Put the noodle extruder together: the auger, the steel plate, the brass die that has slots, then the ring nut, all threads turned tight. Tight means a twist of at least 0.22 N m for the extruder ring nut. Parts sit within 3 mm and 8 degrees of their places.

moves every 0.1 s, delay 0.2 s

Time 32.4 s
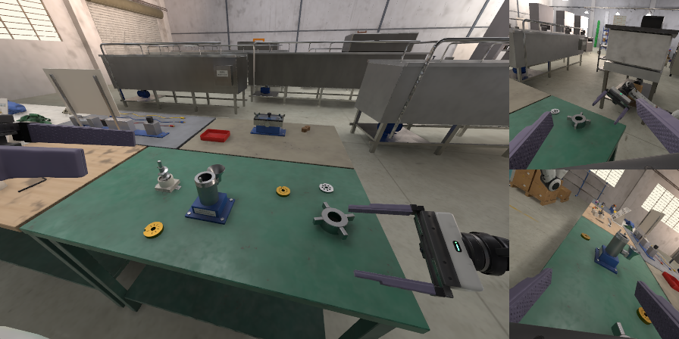C534 R553583304408525531519460590128e600597217 L456520294594519527531475408128e380580261

hold
R500495500
R500486500
R500477500
R500472500
R500474500
R500479500
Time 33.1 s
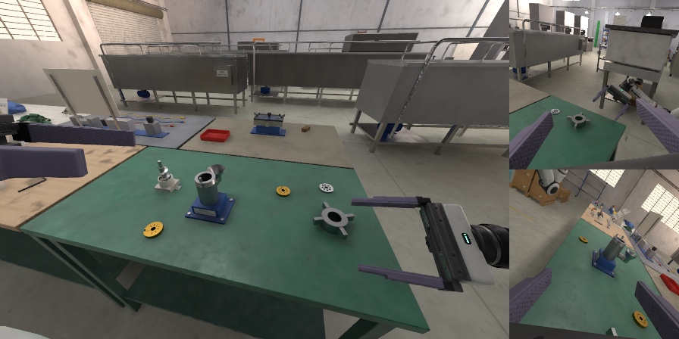C534 R553575304408526531519460590128e602595218 L456520294594519527531475408128e380580261

R500488500
R500496500
hold
R500500500
hold
B500500504
B500500513
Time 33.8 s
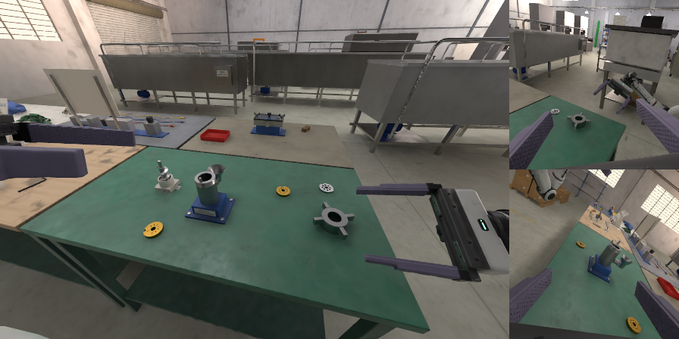C534 R553568304408525531519460590128e604592222 L456520294594519527531475408128e380580261

B500500526
R499500500 L499500500 B500500539
B500500550
R499500501 B500500559
B500500567
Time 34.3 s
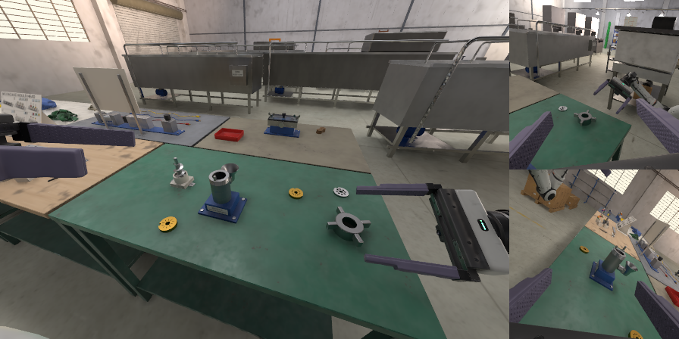C534 R553568304408525531519460590128e605592219 L456520294594519527531475408128e381580264

L499500500 B500500571
B500500573
L500500499 B500500573
B500500570
B500500565
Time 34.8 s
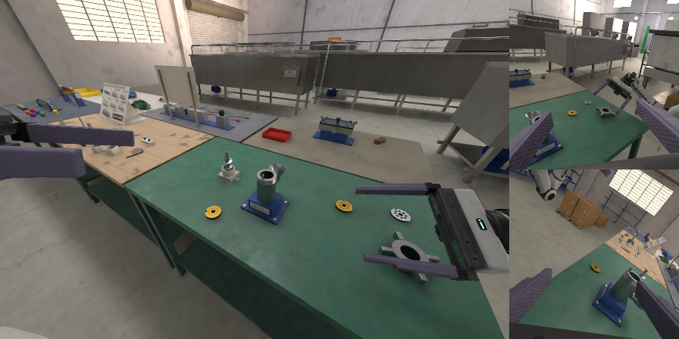C534 R553568304408525531519460590128e605592219 L455520294594519527531475408128e381580265

B500500557
B500500548
B500500537
L501500501 B500500525
R501500499 B500500512
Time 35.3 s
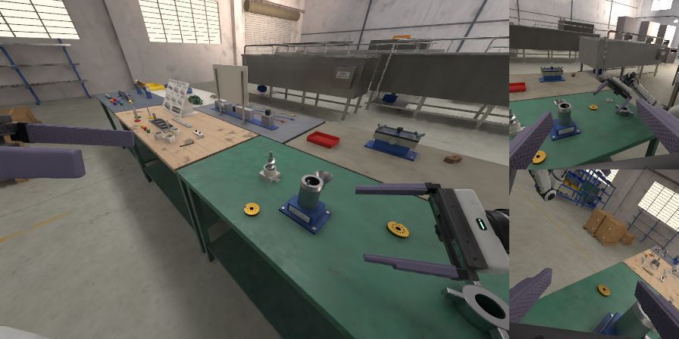C534 R553568304408525531519460590128e605592220 L455520294594519527531475408128e381580263

L501500500
L501500500
hold
hold
R509500497 L506509509500499501460
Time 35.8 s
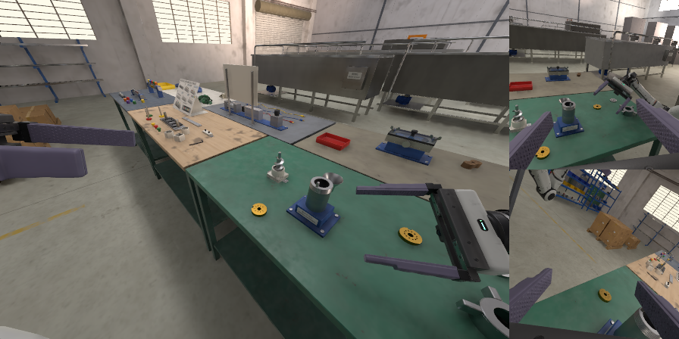C534 R553568304408525531519460590128e604592222 L456520294594519527531475408128e380580261

R520500493 L512520519499498502460
R529500490 L518528527499497503460
R532500489 L521533534499496504500
R527500491 L523535537498495505460
R518500494 L523535538498494506460
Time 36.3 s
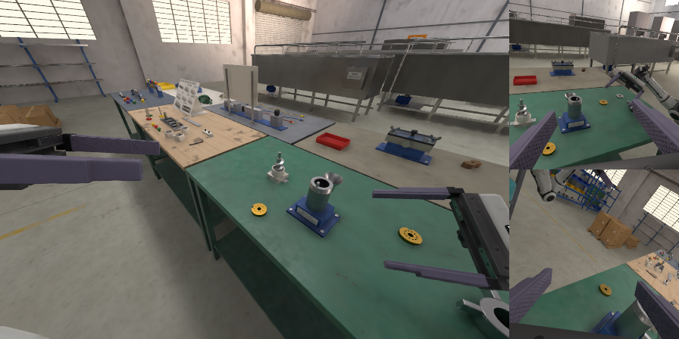C534 R563568301408525531519460590128e607591219 L462530303593523529535475410105e381583260

R509500497 L524534539499494506500
L524532540499494505500
L524530541498494505500
L525529540498494506500
R500500500 L523525538498494506500
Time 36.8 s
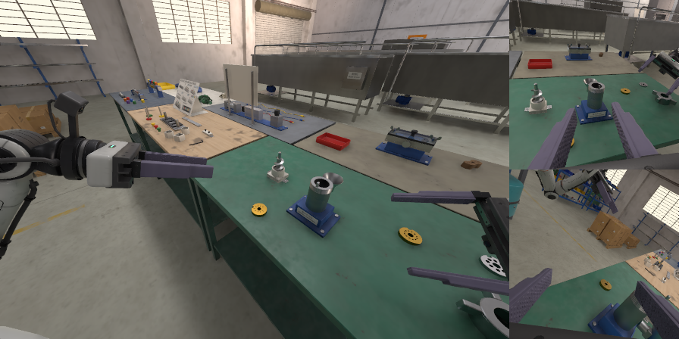C534 R570568298408525531519460590128e610589216 L476549325587533537545476414054e379579261

L520522536498494506500e500475529
L519521537499493506500e517497534
L522520540499493506500e529511538
L524519542498493506500e538514540
L526518544498493507500
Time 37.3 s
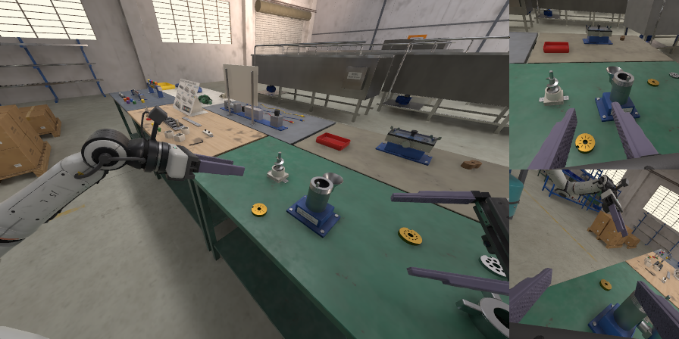C534 R570568298408526531519460590128e610589216 L488563345578545544557479420054e379567276

L527517545498492508500
L528515546497492508500e547499537
L528512546497491508500e548493535
L527509547498491509500
L527507548498491509500
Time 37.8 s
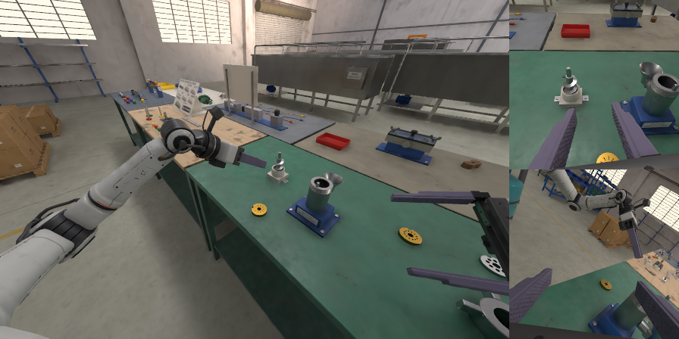C534 R570568298408526531519460590128e610589216 L503572370565557550569484429054e402572297

L527504548497490509500
L527502546497490509500
L525499543498491509500
L523497539498492508500
L518495531498493506500
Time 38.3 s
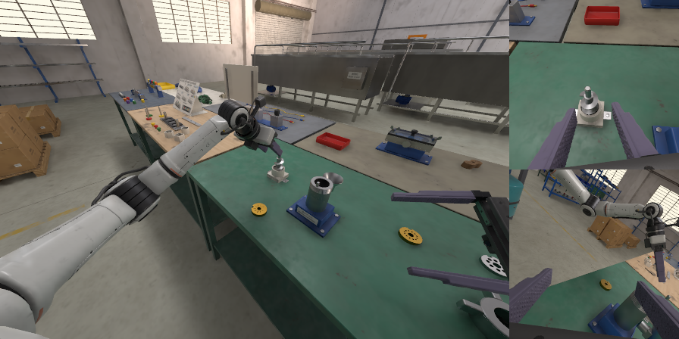C534 R570568298408526531519460590128e610589216 L518576395544570555581494442054e433561312

L512495522499495504500
L505497511500497502500
hold
L499499501501499500500
hold
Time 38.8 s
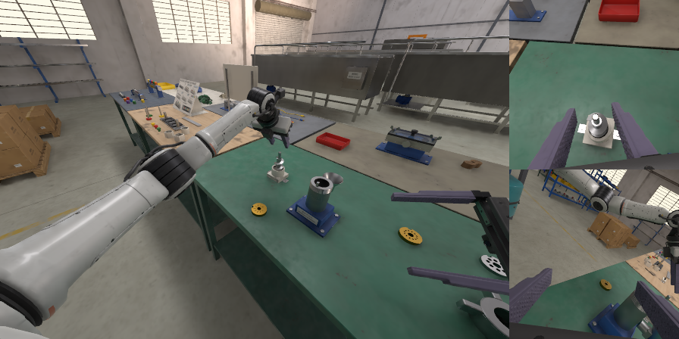C534 R570568298408525531519460590128e610589217 L525575407533576556586500450054e455546315

hold
L502510504
L504520507
L504525506
L502526503
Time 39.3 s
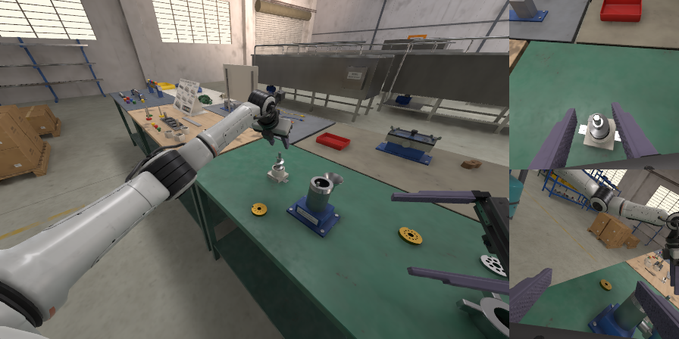C534 R570567298408525531519460590128e610589217 L525577408533575557587500450054e456547315

L500522501
L500516501
L500508500
hold
hold
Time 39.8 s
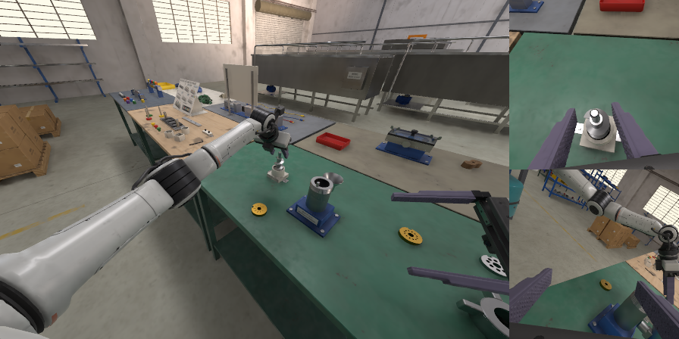C534 R570568298408525531519460590128e610589216 L526589410533575557587500450054e458551313

hold
L500500500500500500460
L500500500500500500460
L500500500500500500460
hold
L500500500500500500460
hold
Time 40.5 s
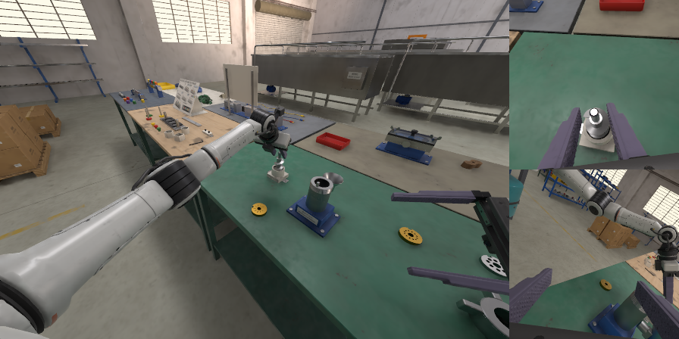C534 R570568298408525531519460590128e610589217 L526589409533575557587500450029e457552313

hold
hold
hold
hold
L499498501
L499489501
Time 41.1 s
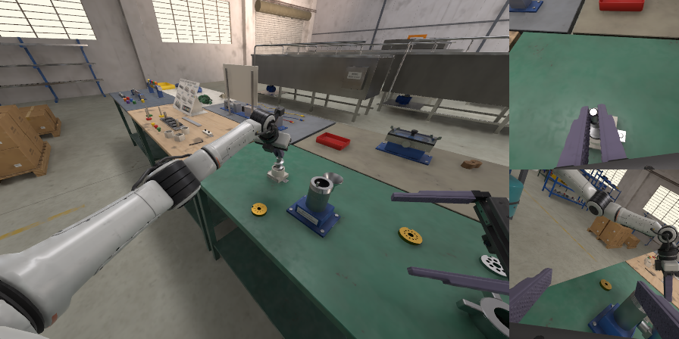C534 R570568298408525531519460590128e610589217 L526589409533575557587500450013e457552314

L500477500
L501465499
L502460497
L504459488
L506459478
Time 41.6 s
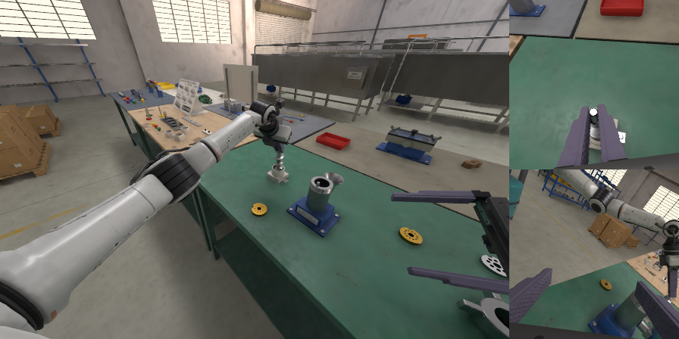C534 R570568298408525531519460590128e610589216 L526581409532576557587500450013e458547314

L508461471e494497501
L510464465
L511470460
L511474458
L512478456
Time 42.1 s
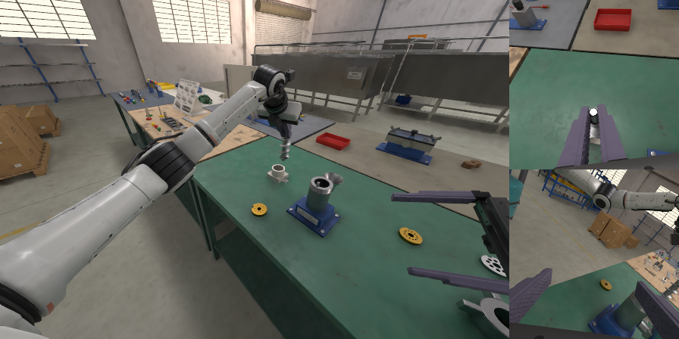C534 R570568298408525531519460590128e610589216 L530560397533575557587500450013e456542315

L513481455
L513484455
L511486458
L509490467e501492500
L507494477e499493500
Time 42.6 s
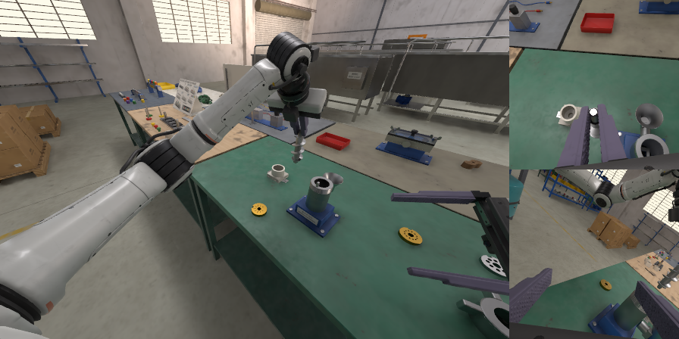C534 R570568298408525531519460590128e610589216 L536548373533575557587500450013e456541315

L503497488e500497500
Le501499500
hold
L501498499
hold
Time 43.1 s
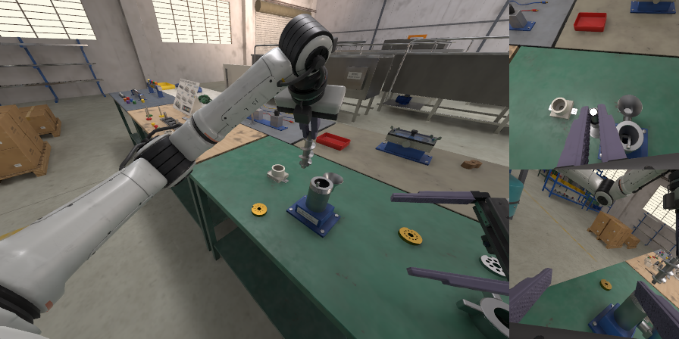C534 R570568298408525531519460590128e610589216 L539545362532575557587500450013e457539315

hold
hold
L500499499
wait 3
L510499492
L519500483e511492498
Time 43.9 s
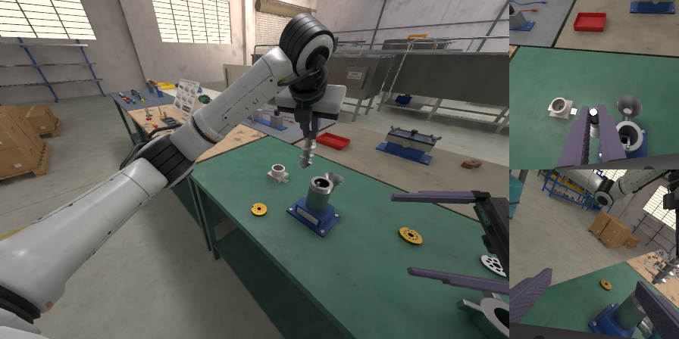C534 R570568298408525531519460590128e610589216 L539545362533575557587500450013e457539315

L523500479e510488497
L522501480
L517503485
L512505490
L506509495500500499500
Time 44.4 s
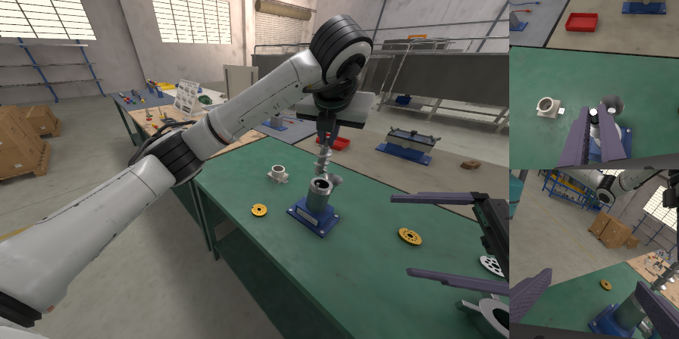C534 R570568298408525531519460590128e610589216 L550547353533575557587500450013e463536314

L502513498
L499516500
L499517499
L500518499
L500520500
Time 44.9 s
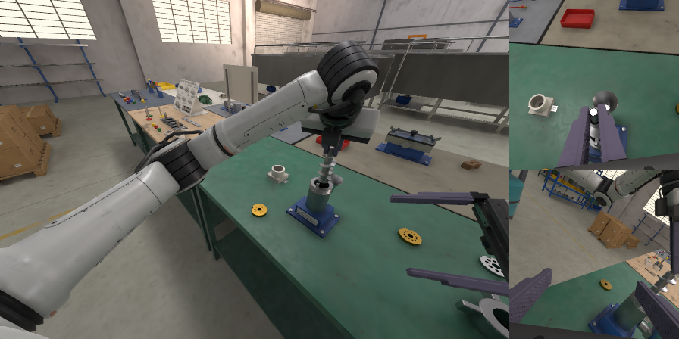C534 R570568298408525531519460590128e610589216 L552554351533575557587500450013e464540313

L500523500
L499524499
L499523499
L500521499
L500517500
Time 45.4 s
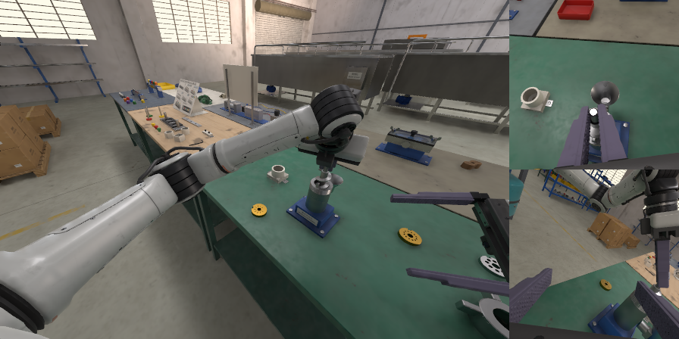C534 R570568298408525531519460590128e610589216 L552567351533575557587500450013e461547313

L500514500
L500511500
L500509499
L500507499
L500506499
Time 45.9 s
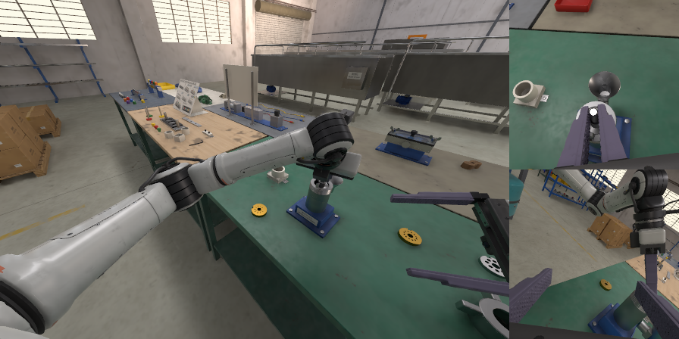C534 R570568298408525531519460590128e610589216 L552576351533575557587500450013e460553313

L500503499
hold
hold
R500500500500500500460 L500501500500500500524
R500500500500500500460
R500500500500500500460
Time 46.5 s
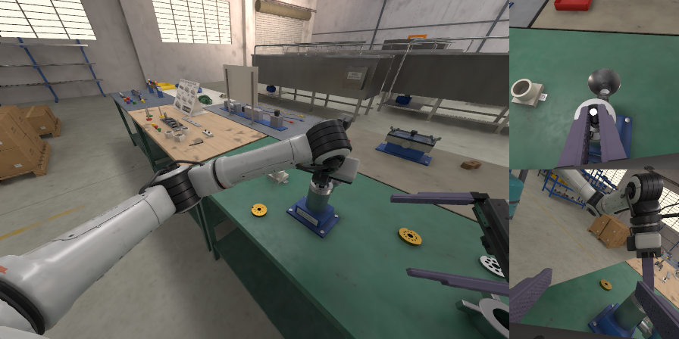C534 R570568298408525531519460590128e610589216 L552578351533575558587500450013e459554313

hold
R500500500500500500473
hold
hold
hold
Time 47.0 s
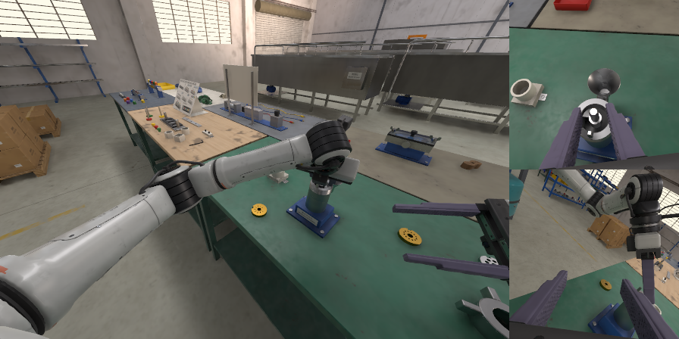C534 R570568298408525531519460590082e610589216 L552578351533575558587500450037e459554313

R502500500499502500500 L500494500
R507501502498506500500 L500482500
R513502504496511500500e502504487 L494474499
R517503505495515499500 L484473498499499501500
R519504505495517499500 L471476498499498501500
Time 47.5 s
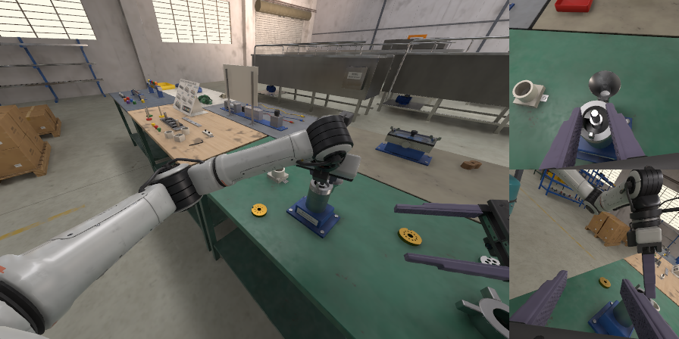C534 R571569299410526534523461589082e610589214 L552575351533575558587500450037e460552313

R520504505494517499500 L458480498499497500500e470491507
R520504505494517499500 L451486497498497501500e460490507
R520504505494518500500 L448490497498497501500e456489505
R520504505494518500500 L447492496498496501500e454487502
R520504504494517499500 L447493496498496501500e454489499
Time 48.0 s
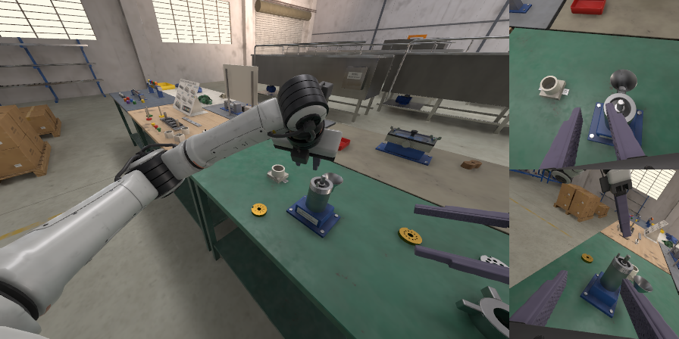C534 R582570302425532557549470582082e612589203 L534562350531576557588500453037e447546316

R521505504494517499500 L447494497498497501500e454490495
R521505504494517500500 L447496497498497501500e452490491
R521505504494517500500 L447496496498497501500e452491487
R521506503494517501500e499499489 L447497496498496502500
R522506503495518501500 L447497496498496502500
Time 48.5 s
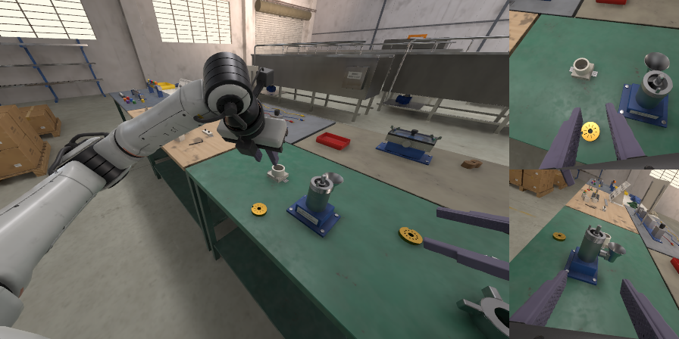C534 R592572304445540574572478566082e612588194 L508558348527578557591499458037e420540314

R522507503494518501500 L448497496498497501500
R522505502494517501500 L448496497498497501500e456495474
R521506502494517501500 L449498497498497501500
R522508502494518502500 L458498497499497501500
R522508502495518502500 L469499497499497501500
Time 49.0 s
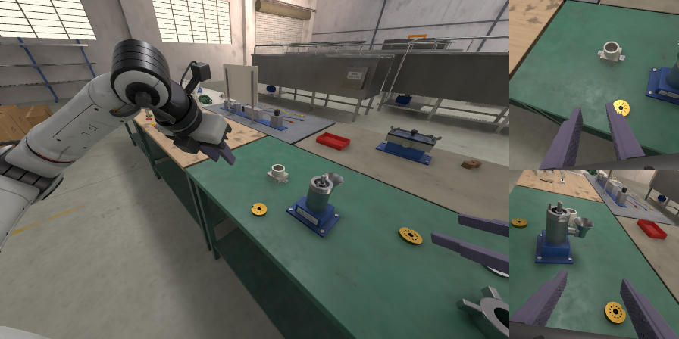C534 R605576306474549583592486537082e613586189 L475556346522580556593500465037e396539303

R522508501495517502500 L481499499
R522507501495517502500 L492500500
R521508501495517503500
R521508500495518503500e501500511
R522509500495518503500
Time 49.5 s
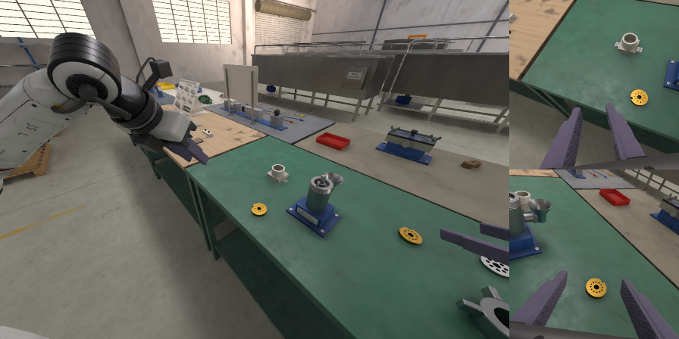C534 R618580307500557582599492506082e615585190 L460555344519581556595500468037e384538293

R521509500495517504500
R521509500495517504500
R520509500495517503500
R520510499496517503500
R520510499496517504500
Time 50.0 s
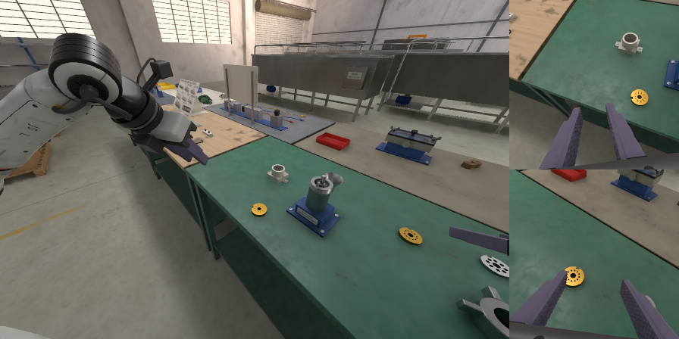C534 R629585307522565573596498473082e616584196 L461555344519581556595500468037e384538293

R520511499496518504500
R519511499496518504500
R519510499496517504500
R519510499496517505500e506490514
R519511499496517505500e512482510
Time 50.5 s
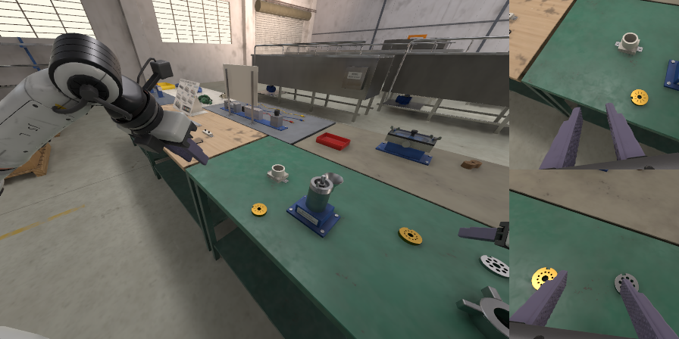C534 R641591306539573556582501442082e616584206 L461555344519581556595500468037e384538293

R519511498496517504500e511481510
R518512498497517504500e509483511
R517512498497517505500e507484512 L500500500
R517512498497517505500e505486514
R518512499497516505500e502488516
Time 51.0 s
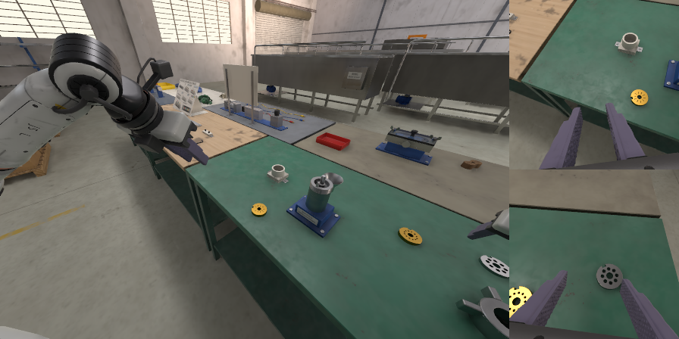C534 R651597306548580536558502419082e620576214 L461555344519581556595500468037e384538293

R517513499497516505500e500490518
R515512498498516504500e500490517
R512510499498514503500e500490515
R509507499498510503500e499492512
R506504499499506502500e499496507
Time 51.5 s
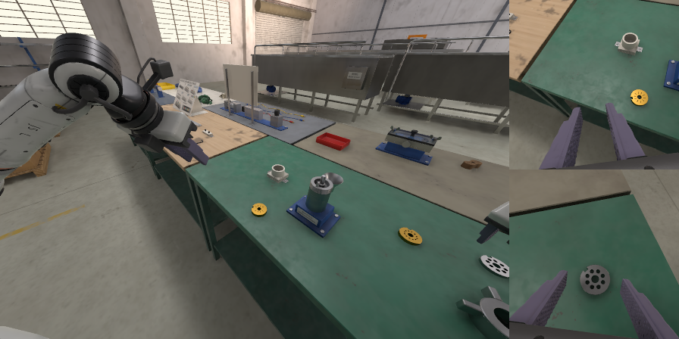C534 R661604305548586516529501404082e621569223 L461555344519581556595500468037e384538293

Re500498502
hold
hold
hold
hold
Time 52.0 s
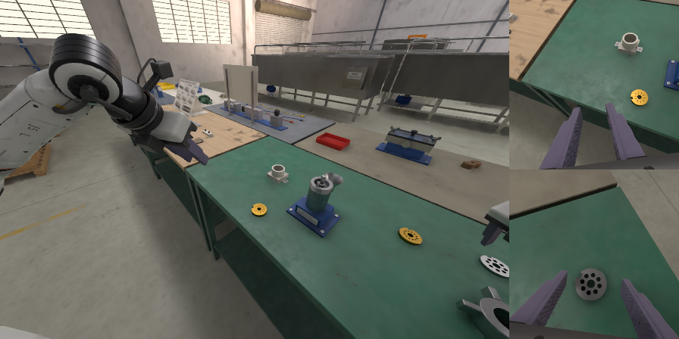C534 R663606304547588509519500402082e621567227 L461556344519581556595500468037e384538293

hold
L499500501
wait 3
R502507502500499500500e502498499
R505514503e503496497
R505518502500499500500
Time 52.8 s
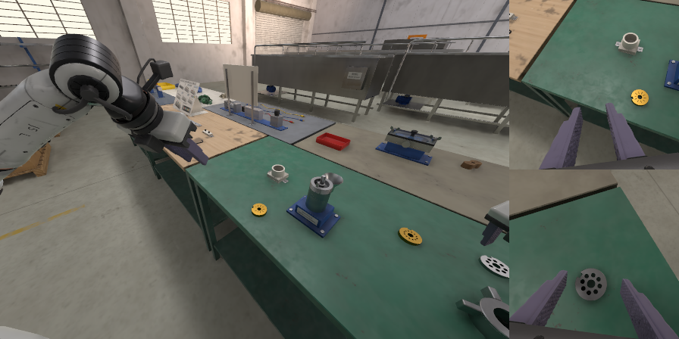C534 R663606304547588509519500402082e621567226 L460556345519581556595500468037e384538293

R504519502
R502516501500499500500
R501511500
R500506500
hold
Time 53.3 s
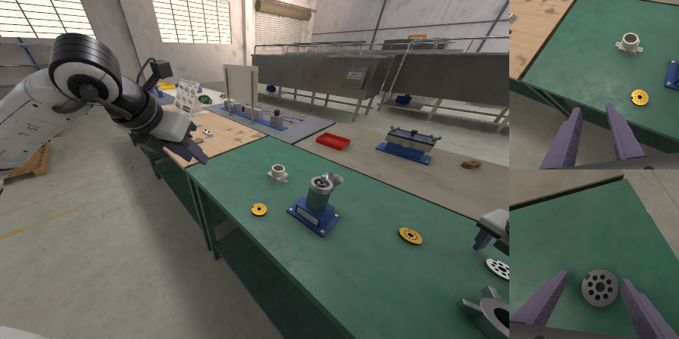C534 R665615305547588510521500402083e621567226 L460555345519581556595500468037e384538293

hold
R499490500
R500482499
R504487495501501500500
R505501491500502500500
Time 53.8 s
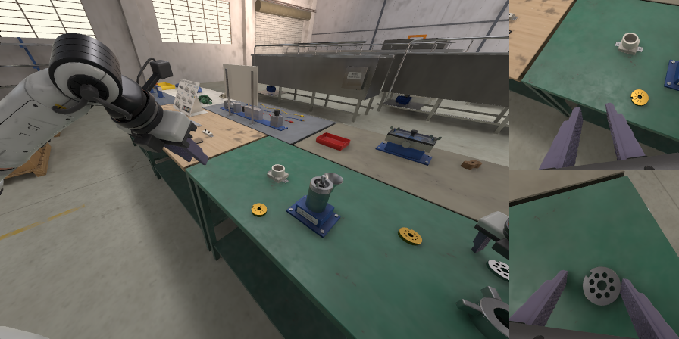C534 R665615305547588510521499402083e621567225 L460555345519581556595500468037e384538293

R504512493
R502515498
R500510499
hold
hold
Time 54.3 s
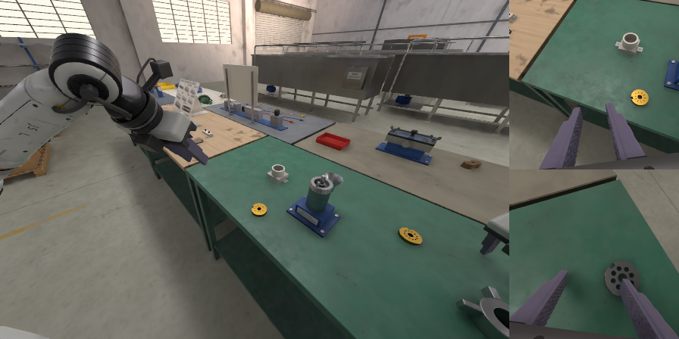C534 R668614303548587509519500402082e622567223 L460555345519581556595500468037e384538293

hold
R500498499
R501487498
R504478494501504501500
R505478489501508500500
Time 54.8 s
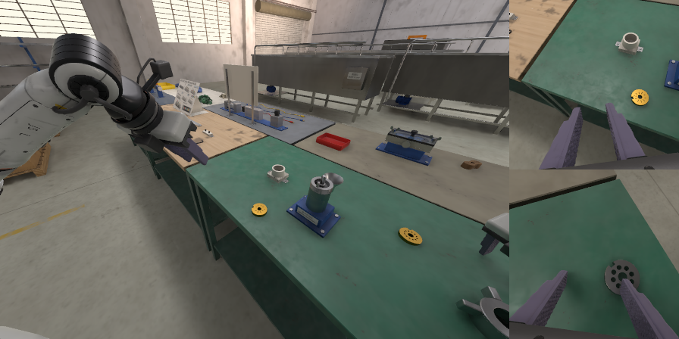C534 R667614302548588508519499402082e622567223 L460556345519581556595500468037e384538293

R507488484501511500500e506489495
R509496481500513500500e505491494
R508499483500511500500e503495496
R505500488500507500500e503495497
R503500494500504500500
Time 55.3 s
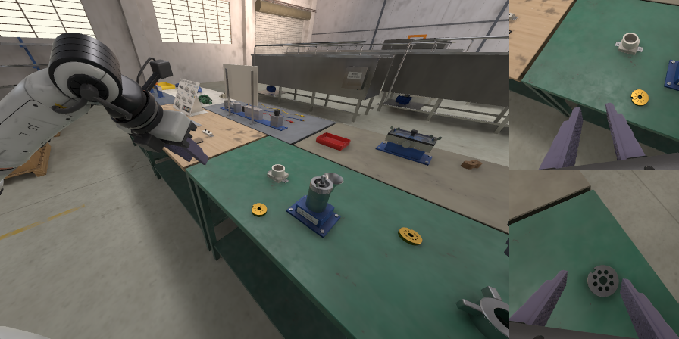C534 R670606295548588502504500400082e625562222 L460555345519581556595500468037e384538293

hold
hold
hold
R503506500
R507513500
